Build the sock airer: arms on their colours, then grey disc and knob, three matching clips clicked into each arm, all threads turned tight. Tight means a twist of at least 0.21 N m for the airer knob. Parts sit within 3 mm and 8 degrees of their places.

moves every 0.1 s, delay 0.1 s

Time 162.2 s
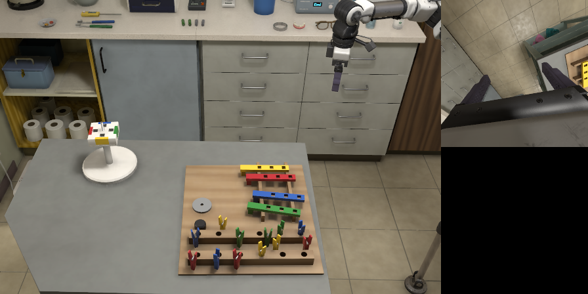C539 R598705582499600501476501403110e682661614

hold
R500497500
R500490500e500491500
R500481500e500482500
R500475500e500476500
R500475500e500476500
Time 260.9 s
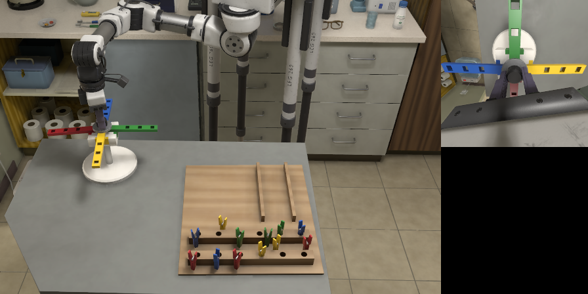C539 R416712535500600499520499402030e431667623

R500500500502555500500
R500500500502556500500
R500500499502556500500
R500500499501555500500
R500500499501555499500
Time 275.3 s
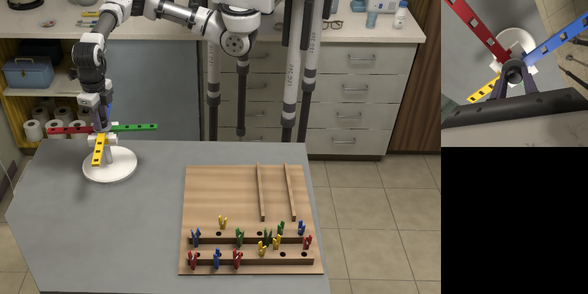C539 R416713535500600500536500593030e434654623

R500506500501522500500e500500499
R500506500501518500500
R500505500500509500500
hold
hold
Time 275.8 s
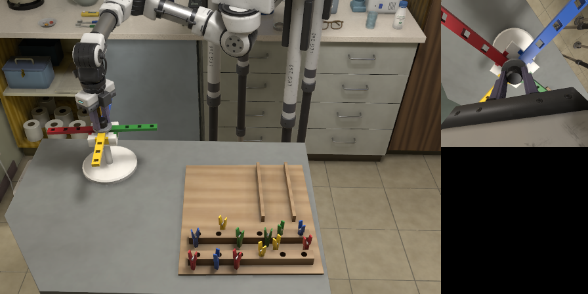C539 R416713535499600500555501584030e434653623

R500503500500501499510
R500501500
hold
R499500500
R500500500
hold
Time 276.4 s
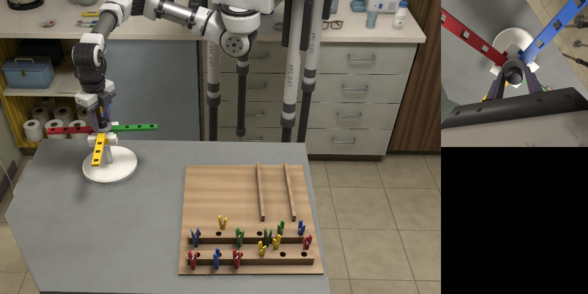C539 R416713535500600500556500583040e434653623

hold
hold
R500491500
R500480499
R504466497
R510457494500499500484
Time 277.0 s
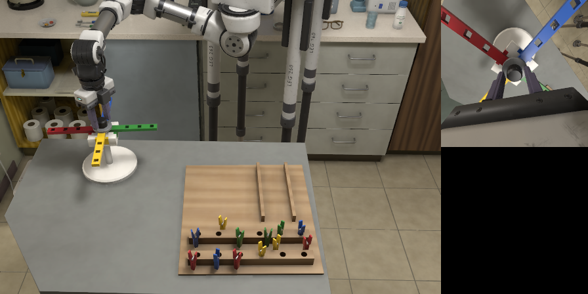C539 R416709535500600500556500583040e435651623

R521456487500496500500
R532461481500493500500
R541473475501491500500e499494477
R546484472501491500500e494506472
R548495470500491500500
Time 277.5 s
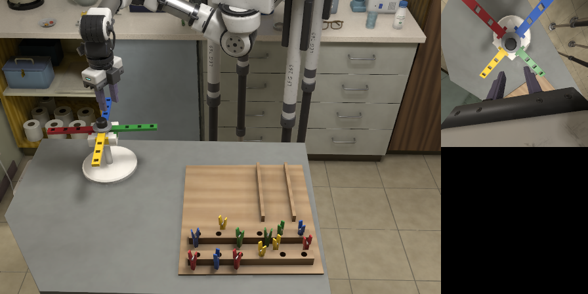C539 R428690527500600500549500587031e437642616

R549500469500491500500
R550505470500491500500
R549509470500491500500
R548512470500491499500
R548514470500491499500
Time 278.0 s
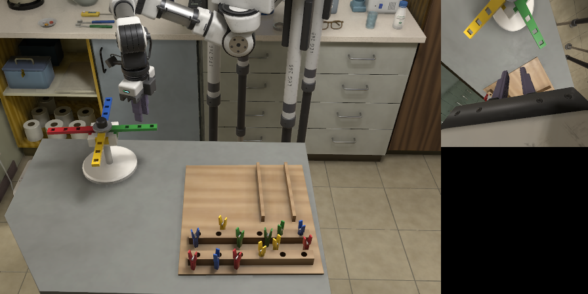C539 R453690512499600500534500594024e437642600

R549515471499491500500e505506459
R548515471499491500500
R548515471500491500500
R547515470500491500500
R548515470500491500500
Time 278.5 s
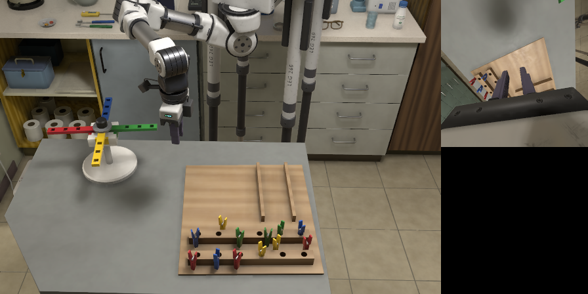C539 R478698497500600500518500598024e440644578

R548515471499491499500
R548515471499491499500
R548515471500491500500
R548516471500491500500
R548516471500491500500
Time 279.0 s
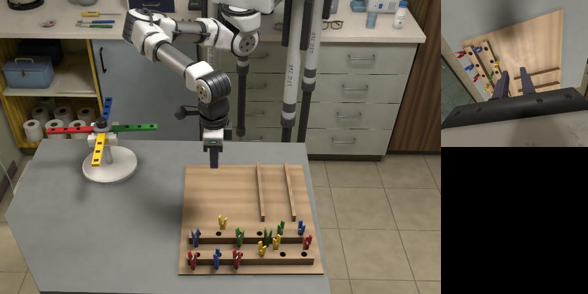C539 R502705482500600500502500600024e451647555

R547515471499491500500e532514461
R548515471499491500500
R548515471499491500500
R548515471500491500500
R547515471500491500500
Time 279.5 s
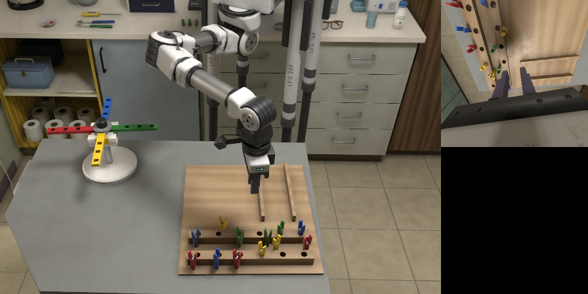C539 R527713467500600500486500599024e469654535

R547516471499491500500
R547517471499491500500
R545520473499491500500
R538524478499491500500
R527527483499491500500
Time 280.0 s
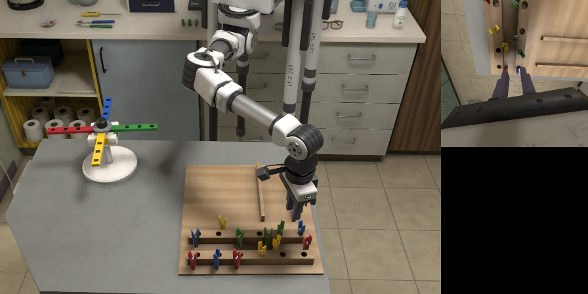C539 R551721452500600501471499596024e494661521

R513524490
R504517496
R499509500
R500504501
R500501500
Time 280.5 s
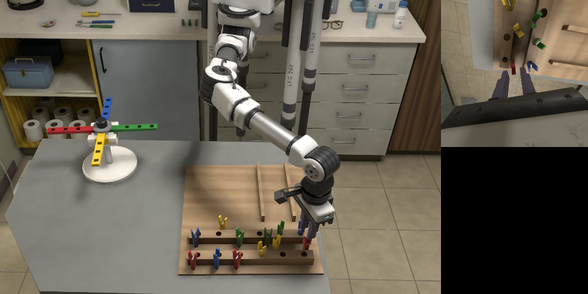C539 R559732447500600500463500593024e502668517

hold
hold
hold
R501505498500501500500
R502511496500503500500
R502517497
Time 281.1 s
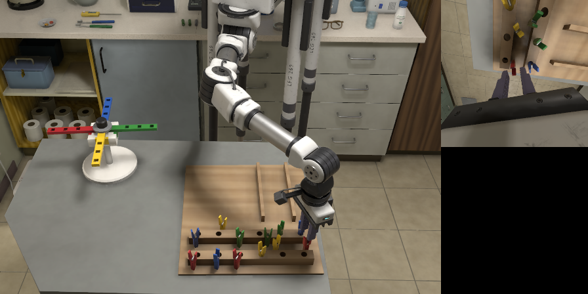C539 R559733447500600500464500593024e503668517

R501519499
R500516500
R499511500500500500482
R500506500
R500503500
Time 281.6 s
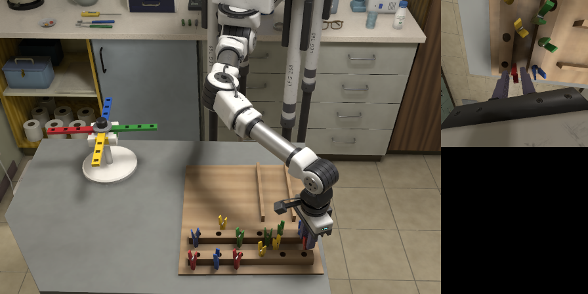C539 R559741446500600500466500594023e504672517

R500501500
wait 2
R500501500500500500497
R500501500500500500497
R500501500500500500497
R500501500500500500497
R500501500500500500497
R500496500500500500497
R500487500500500500497
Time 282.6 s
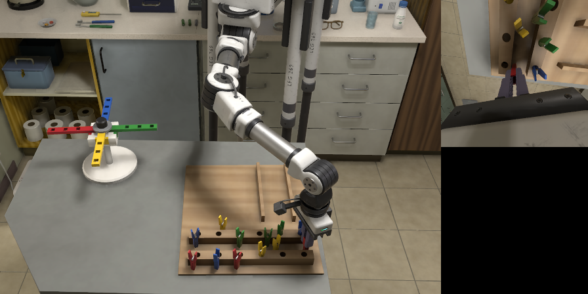C539 R559741446500600500466500594008e504673517

R497473501500498500497
R493461504500494500497
R483457509501491500497
R471460515501490500497
R459468521500489500497
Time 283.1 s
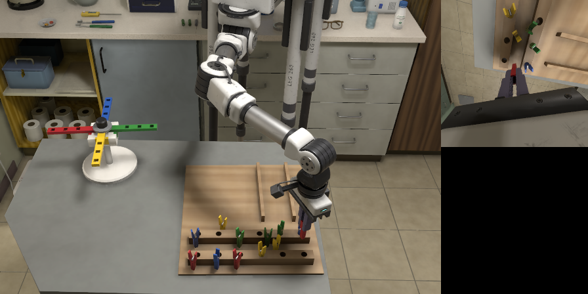C539 R554725449500600500457500590008e500665518

R454475525500489499497
R451482526501489499497
R450487527501489500497
R449489527500489500497
R449489528500490500497e455496532
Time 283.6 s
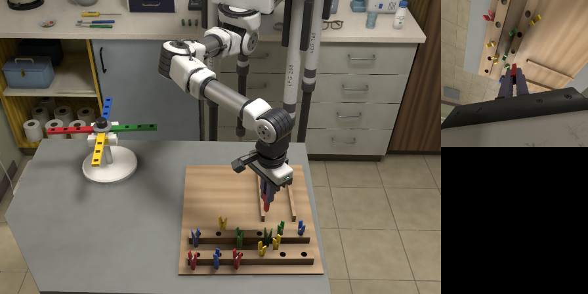C539 R530714462500600500441500580008e475657530

R449489527501490500497
R450490527501490500497
R450490527501489500497
R449489527500489500497
R449490527500489500497
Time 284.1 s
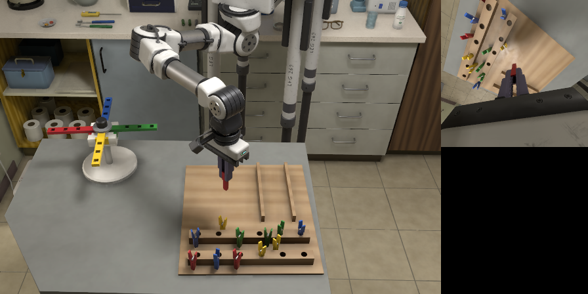C539 R504709476500600500427500568008e454654548

R449490527501490500497
R450490527501490500497
R450489527500489500497
R449490527500489499497
R449490527501489500497e483506539
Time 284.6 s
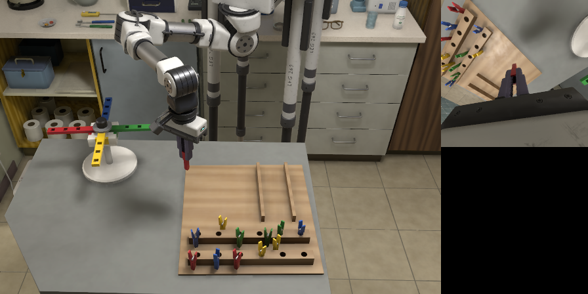C539 R479703490500600499415500553008e441653569

R449490527501490500497
R450490527500490500497
R450490528500490500497
R449490528500489500497
R449490527500489500497
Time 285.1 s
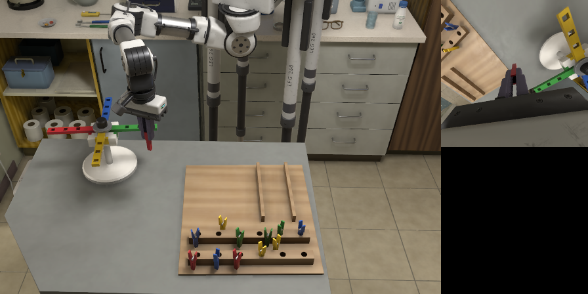C539 R453698504500600500407500536008e434655589

R449490527500489500497
R450490527500489500497e501489530
R450490527500490500497e502488527
R449489527500490501497
R449490527500489500497
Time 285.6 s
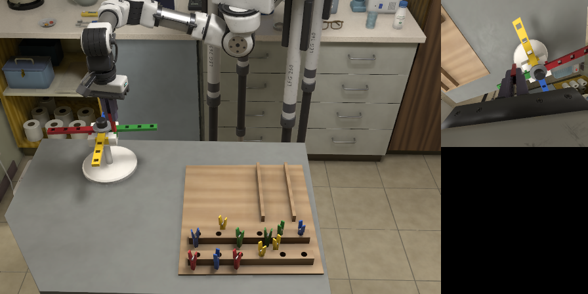C539 R427693518500600500402500518008e432653605

R449493528500489500497
R449497528500489500497
R455505525500489501497e500502511
R464516519500489500497e501498509
R477521512500492501497e500501507
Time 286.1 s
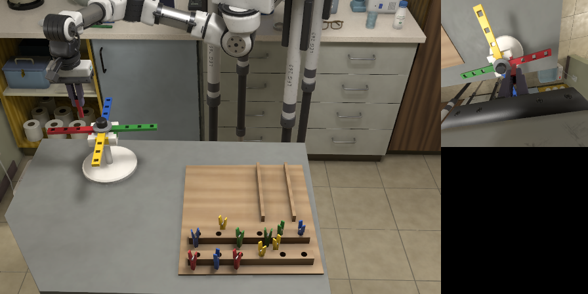C539 R402692532500600500400500499008e432655613

R489520506500496501497e499505505
R498514501500499500497
R500506499500500500497
R501502500500500500497
R500500500500500500497
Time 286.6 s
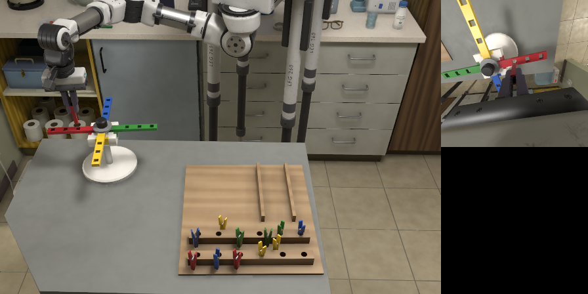C539 R398699534500600500400500493008e432656615

R500500500500500500497
R500500500500500500497
R500500500500500500497
R500500500500500500497
R500500500500500500497
R500500500500500500497
R500500500500500500497
R500503500500500500497
R500508499500500500497
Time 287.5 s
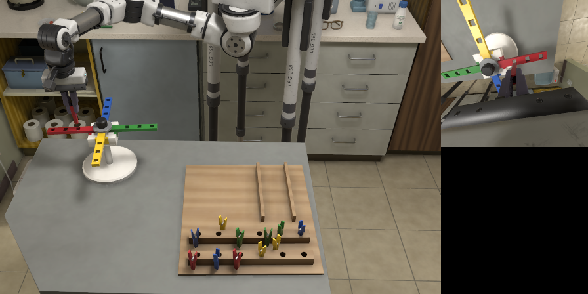C539 R398699534500600500400500493008e432656615

R500512499500501500497
R500512499500501500497
R500511500500500500497
R500509500500500500497
R500506500500500500497
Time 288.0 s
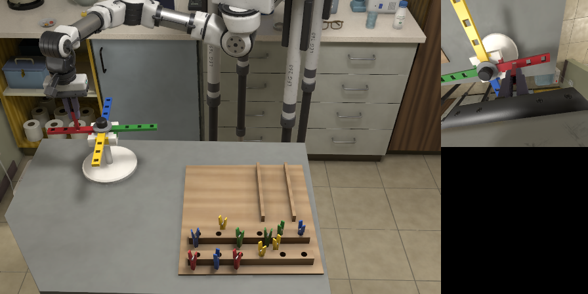C539 R397705533500600500400500494008e432659616

R500503500500500500497
R500501500500500500497
R500500500500500500497
R500499500500500500497
R500500500500500500497
R500501500500500500497
R500507500500500500497
